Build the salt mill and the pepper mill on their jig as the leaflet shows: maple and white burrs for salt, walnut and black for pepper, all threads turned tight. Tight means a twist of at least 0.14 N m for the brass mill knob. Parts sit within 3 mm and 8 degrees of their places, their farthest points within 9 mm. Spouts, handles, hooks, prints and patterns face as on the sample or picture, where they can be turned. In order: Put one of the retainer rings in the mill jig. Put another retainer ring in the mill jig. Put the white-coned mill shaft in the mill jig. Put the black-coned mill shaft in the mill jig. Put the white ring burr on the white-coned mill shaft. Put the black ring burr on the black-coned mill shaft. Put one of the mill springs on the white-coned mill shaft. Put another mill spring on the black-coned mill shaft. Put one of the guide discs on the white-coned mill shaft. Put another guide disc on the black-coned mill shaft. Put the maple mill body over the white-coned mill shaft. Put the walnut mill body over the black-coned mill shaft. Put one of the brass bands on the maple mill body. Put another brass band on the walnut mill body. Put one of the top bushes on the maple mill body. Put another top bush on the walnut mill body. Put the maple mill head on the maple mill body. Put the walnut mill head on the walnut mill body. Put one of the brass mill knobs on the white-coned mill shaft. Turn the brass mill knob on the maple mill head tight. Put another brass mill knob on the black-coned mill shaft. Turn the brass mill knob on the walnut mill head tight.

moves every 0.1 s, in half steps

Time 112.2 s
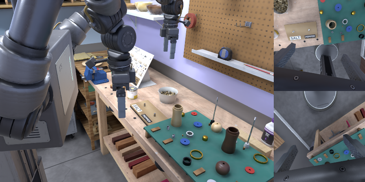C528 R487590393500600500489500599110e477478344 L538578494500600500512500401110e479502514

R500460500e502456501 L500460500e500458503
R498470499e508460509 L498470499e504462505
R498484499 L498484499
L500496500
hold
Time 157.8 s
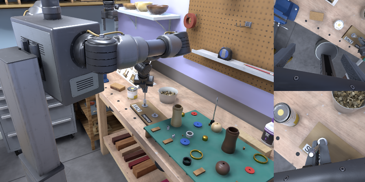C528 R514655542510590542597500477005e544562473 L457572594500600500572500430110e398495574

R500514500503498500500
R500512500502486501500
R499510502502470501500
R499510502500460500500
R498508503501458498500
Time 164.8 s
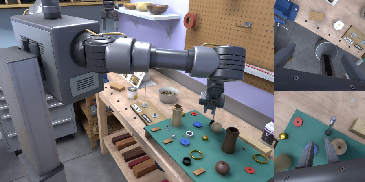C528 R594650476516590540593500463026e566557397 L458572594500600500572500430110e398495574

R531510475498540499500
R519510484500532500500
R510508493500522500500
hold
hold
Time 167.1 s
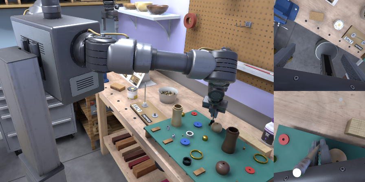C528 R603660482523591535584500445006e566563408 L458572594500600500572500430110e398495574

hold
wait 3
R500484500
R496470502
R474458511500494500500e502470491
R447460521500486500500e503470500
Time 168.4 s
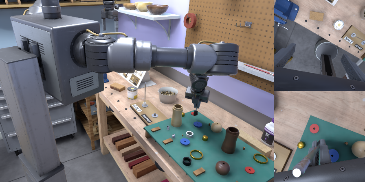C528 R579651492519591538590500456006e567558411 L458572594500600500572500430110e398495574

R387500548500490500500e498502556
R387500548500490500500e497500565
R387502548500490500500e492504574
R388506547499490502500e490510577
R389512545500488500500e484514582
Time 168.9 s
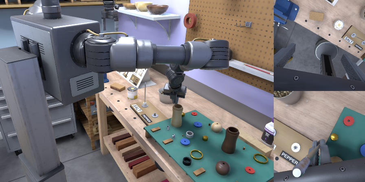C528 R552651503516591539593500463006e566559427 L458572594500600500572500430110e398495574

R391518546500488500500e480518587
R399526542500486500500e476524582
R419532535502486501500
R439538525502486501500
R466534512500490500500
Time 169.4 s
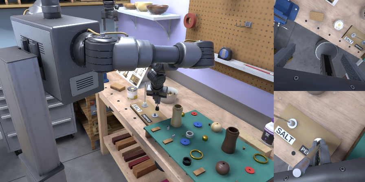C528 R530658513511591541596500474006e561565444 L457572594500600500572500430110e398495574

R485526504500492500500
R497514500
hold
hold
hold
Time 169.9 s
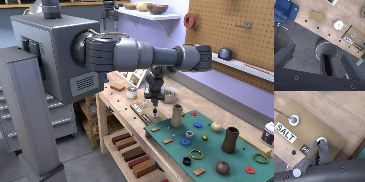C528 R528662513510591541597500477006e560568445 L458572594500600500572500430110e398495574

hold
R500506500
R500512500
R501516498
R500514500500498500500
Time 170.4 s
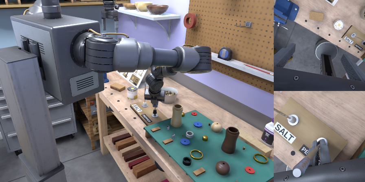C528 R528664513510591541597500477006e560570445 L458572594500600500572500430110e398495574

R498512499501486498500
R498508499501470498500
R500508500502460501500
R500508500499458502500
R500510500499458502500
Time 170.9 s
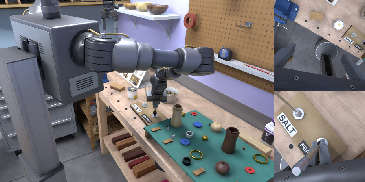C528 R527664513499590543600500503005e561570440 L457572594500600500572500430110e398495574

R498510499498458499500e504490495
R498510499500456500500
R498510499498458499500
R498510499498458499500
R498510499498458499500
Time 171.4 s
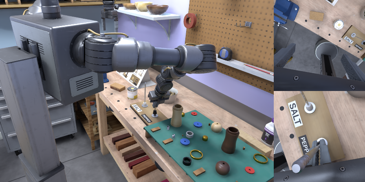C528 R527664514484590540593500537005e562567439 L457572594500600500572500430110e398495574

R500510497500456500500
R500508497500460500500
R500508497498472499500
hold
hold
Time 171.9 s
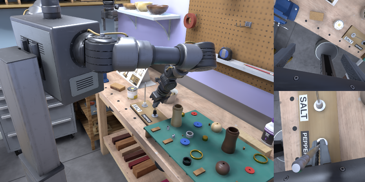C528 R527664513475590535582500557006e562565441 L457572594500600500572500430110e398495574

R501508498
hold
R501508498500492500500
R501508498500478500500
R500508497498464499500
R500508497500458497500
R500508497500458497500
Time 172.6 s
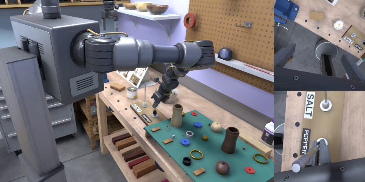C528 R526664513469590530570500572006e561564444 L457572594500600500572500430110e398495574

R500508497498458499500
R501508498498458499500
R501506498500458497500
R501506498501458498500
R501502498501458498500e486500532
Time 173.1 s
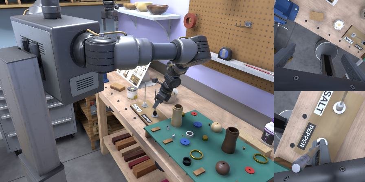C528 R526665513461590517540500591006e558562451 L457572594500600500572500430110e398495574

R501500498500460500500
R501500498501460498500
R501502498501468498500
R500506500501486498500
R500512500501502498500
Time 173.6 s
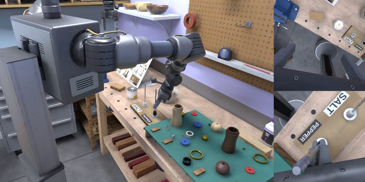C528 R526665512457590506515500599006e554561458 L457572594500600500572500430110e398495574

R500516500501510498500
R502510501500508500500
hold
R500500500500502500500
hold
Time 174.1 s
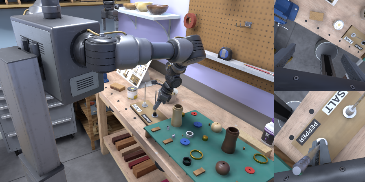C528 R526668512458590508519500598006e555563457 L458572594500600500572500430110e398495574

hold
R500502500500500500521
hold
hold
hold
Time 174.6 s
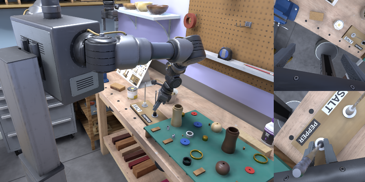C528 R526668512458590508520500598026e555563457 L458572594500600500572500430110e398495574

hold
hold
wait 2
R501490498500510500526
R505480496500520500500
R512466487500532500500
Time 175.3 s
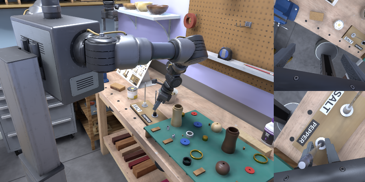C528 R527666512459590512528500596035e556562455 L458572594500600500572500430110e398495574

R520454473500538500500
R531438455500540500500
R537428443500540500500
R545422433500538500500
R546422427500534500500
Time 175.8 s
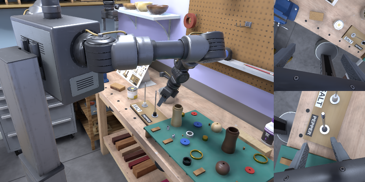C528 R535650500465591525558500582053e565554433 L458572594500600500572500430110e398495574

R546422427500532500500
R546426427499532502500
R545428429499536502500e501458388
R547432430499538502500
R546434432500540500500
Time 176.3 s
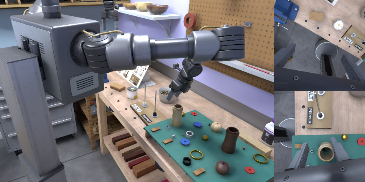C528 R547632483474590534579500561053e566544405 L458572594500600500572500430110e398495574

R545438433500540500500
R542444437500542500500
R539454441497542500500
R537470447497540500500
R535482453500540500500
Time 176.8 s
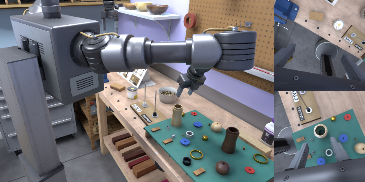C528 R557621468487591540595500531053e562542382 L457572594500600500572500430110e398495574

R532496457500540500500
R529506461500542500500
R523520465498542499500
R523534469498542499500
R518548476500540500500e494514485
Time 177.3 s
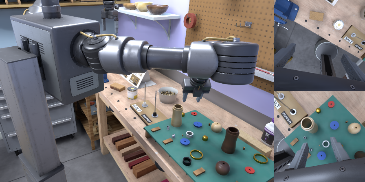C528 R563625459502591542600500496053e558546371 L458572594500600500572500430110e398495574

R517560480500540500500
R512572487500540500500
R510584490500542500500e509538512
R508594493500542500500
R506598495500540500500
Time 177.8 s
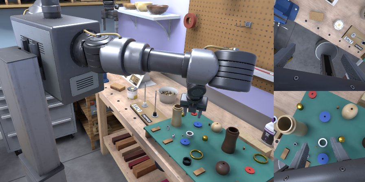C528 R566644457516591539592500462053e559553373 L458572594500600500572500430110e398495574

R504588498500534500500
R501574498500528500500
R500552500501520498500
R500534497501514498500
R498514499
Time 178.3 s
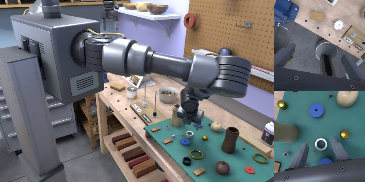C528 R566659456523591535584500445053e561560380 L458572594500600500572500430110e398495574

R498504499500502500500
R500500500
hold
hold
R500514500
R500528500
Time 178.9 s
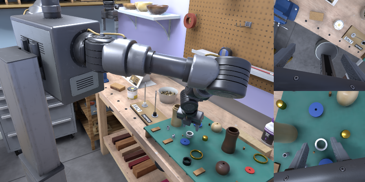C528 R566661456523591535583500445053e561560380 L458572594500600500572500430110e398495574

R500540500
R502542501
R502536501
R500526500
R498512499
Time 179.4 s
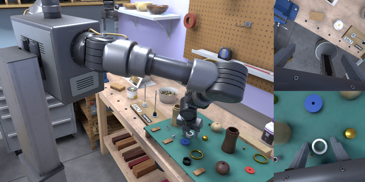C528 R566669456523591535583500445053e562565383 L458572594500600500572500430110e398495574

hold
hold
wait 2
R500500500500500500477
hold
hold
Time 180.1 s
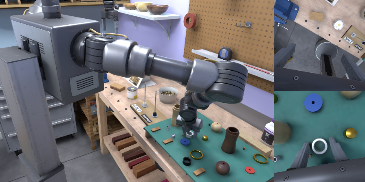C528 R566669456523591535583500445040e562565383 L458572594500600500572500430110e398495574

hold
hold
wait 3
R494486505500496500500
R483470510500492500500
R454456525500490500500
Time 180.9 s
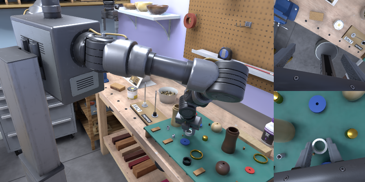C528 R564666457522591536585500448034e562564383 L458572594500600500572500430110e398495574

R427452538500488500500
R405452551500488500500e517486560
R401456556500490500500
R397462558500492500500
R396464560499490502500
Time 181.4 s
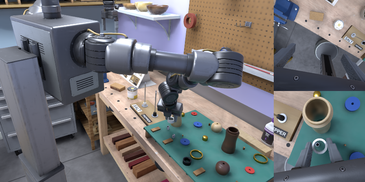C528 R541655470519590538589500455034e566562397 L458572594500600500572500430110e398495574

R401464566497488500500e509474666
R405464574498488499500e496462686
R416462582500488500500e478452688 Le500500500
R423460590500488500500
R437464598499486502500
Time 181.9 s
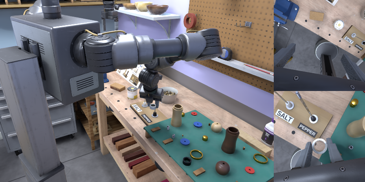C528 R521646489515591539594500465034e563553439 L457572594500600500572500430110e398495574

R451458606500486500500
R467462612500488500500
R478462611500488500500e464464565
R489464616502490501500e469466549
R495466618502490501500e469472545
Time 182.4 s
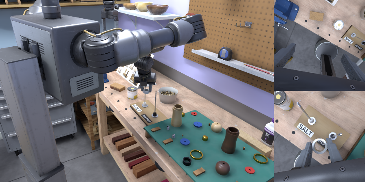C528 R514637516511591540597500474034e553543460 L458572594500600500572500430110e398495574

R499468619502490501500e468484546
R500470614500490500500
R500480597500490500500
R499490579500490500500
R499498552503492500500
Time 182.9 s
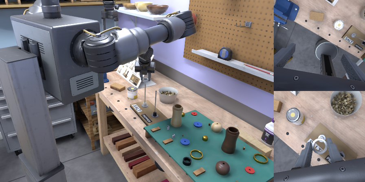C528 R514632540507591541598500483034e546541470 L457572594500600500572500430110e398495574

R500504530503492500500
R500506510
hold
hold
R500500500
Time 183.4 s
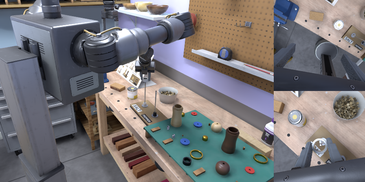C528 R514633543506591542599500485034e545542471 L458572594500600500572500430110e398495574

hold
R500508500
R500524500
R501550498
R501576498
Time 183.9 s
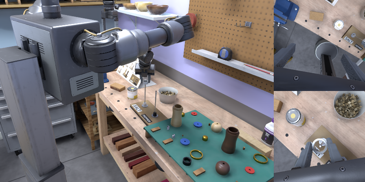C528 R514637543506591542599500485034e545546472 L457572594500600500572500430110e398495574

R501596498
R498602499e493570510
R500600500e488570509
R500598500
R500588497
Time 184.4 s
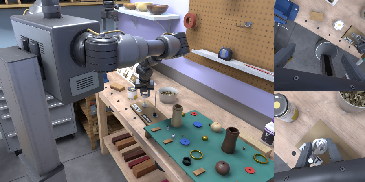C528 R514664543506591541599500485034e543563474 L458572594500600500572500430110e398495574

R500574497
R501554498
R501542498
R500530500
R498524499
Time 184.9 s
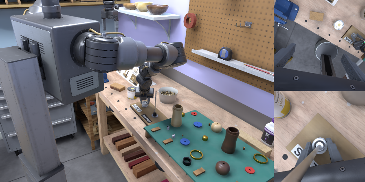C528 R514676543506591542599500485034e541574474 L458572594500600500572500430110e398495574

R500516500
R500508500
hold
hold
R498502499500500500518
hold
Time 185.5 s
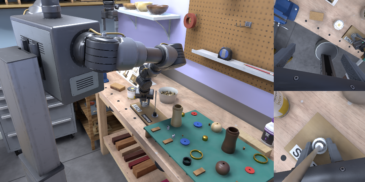C528 R514677543506591542599500485035e540575474 L458572594500600500572500430110e398495574

hold
hold
hold
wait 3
R499488492
R497474478
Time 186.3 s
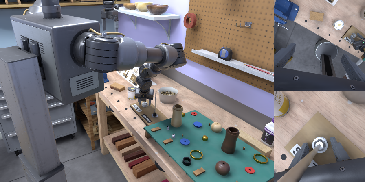C528 R514676542506591542599500485052e541575474 L458572594500600500572500430110e398495574

R494456451500502500500
R492448424
R488450402500502500500e542458457
R487460390
R484470384499502502500
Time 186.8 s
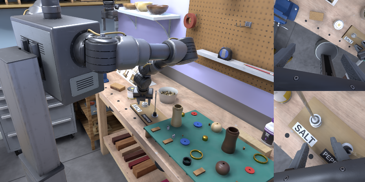C528 R511665521507590542599500484052e550567465 L458572594500600500572500430110e398495574

R485478382
R485486379
R487490380498502499500
R489492380e528524431
R495492382500502500500e528528416
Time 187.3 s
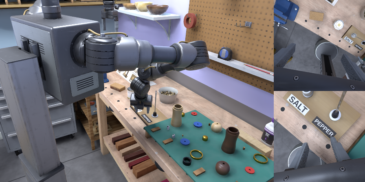C528 R508662492508591541598500483052e558567450 L457572594500600500572500430110e398495574

R504492381500502500500e534528393
R511492381500502500500
R521494384500502500500
R530494383
R540492385499502502500
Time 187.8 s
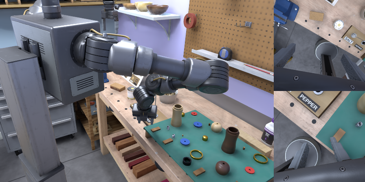C528 R512660464508591541598500481052e565574414 L458572594500600500572500430110e398495574

R548490389500502500500
R559490397
R567492400501502498500
R575492406
R578492408500502500500
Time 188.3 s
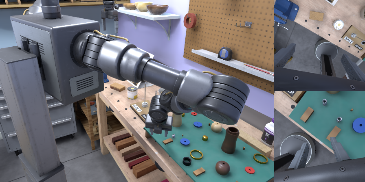C528 R526658442509591541598500479052e552567363 L457572594500600500572500430110e398495574

R581492411
R582494414500502500500
R579496414
R576500417e446466445 Le500500500
R564502431500502500500e459478462
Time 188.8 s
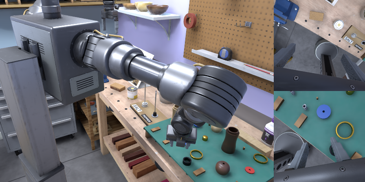C528 R547657419509591541598500478052e537554343 L458572594500600500572500430110e398495574

R551508445e475490474
R533510465498502499500
R520512480
R509508492
R502504497
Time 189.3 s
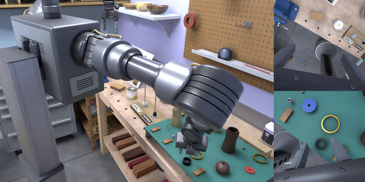C528 R553659412510591541597500477052e534553339 L458572594500600500572500430110e398495574

hold
hold
R499514502
R499528502
R499540502
R499542502
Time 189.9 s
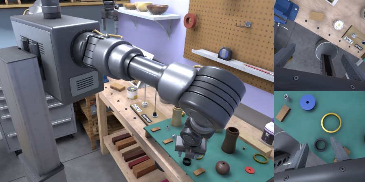C528 R553664413510591541597500477052e536555342 L458572594500600500572500430110e398495574

R500536500
R498526499
R498514499
hold
hold
hold
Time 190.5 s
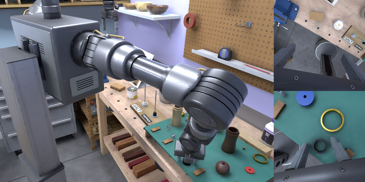C528 R553669413510591541597500477052e539557345 L458572594500600500572500430110e398495574

R502500501500502500477
hold
hold
hold
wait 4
R499484502500498500500
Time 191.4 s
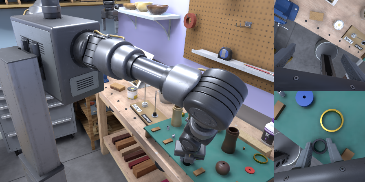C528 R553669413510591541597500476034e539557345 L458572594500600500572500430110e398495574

R497466508
R491442528
R485428554500498500500
R479428582500496500500
R477440598
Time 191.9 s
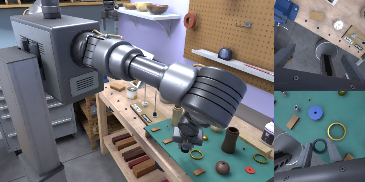C528 R550656422510591541598500478034e538555343 L457572594500600500572500430110e398495574

R474452608
R475460611500498500500
R472464611
R471468613502496501500e570520610
R471470613e567512627
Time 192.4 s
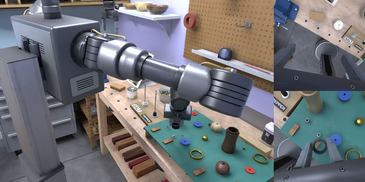C528 R544646448508591541598500480034e553561363 L458572594500600500572500430110e398495574

R473470614500498500500
R471470613500498500500
R471470613500498500500
R471470613500498500500
R472470611
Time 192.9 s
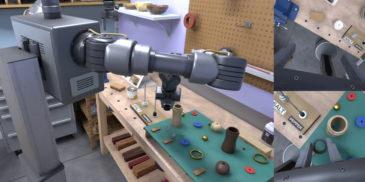C528 R537639476507591542598500482034e566561397 L458572594500600500572500430110e398495574

R471470613500498500500e510472644
R472472611500498500500
R472474611
R473478607500498500500
R476484592
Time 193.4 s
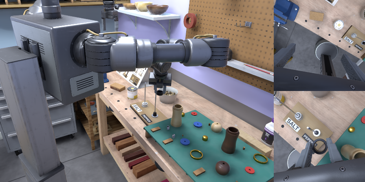C528 R531633503507591541599500484034e565556430 L458572594500600500572500430110e398495574

R482492571500498500500
R488500546
R494506525501498498500
R497506510503498500500
hold
